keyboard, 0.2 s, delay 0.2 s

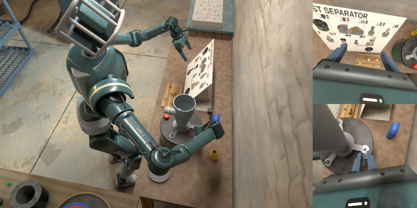R 219 1011 636, -13 81 57, 98 0 21, 14. L 176 880 1079, 50 85 -16, -31 0 -95, 100. Base. Camera 1198, -1 78 62, 100 1 0

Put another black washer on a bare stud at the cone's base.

R> a2 w11 x2
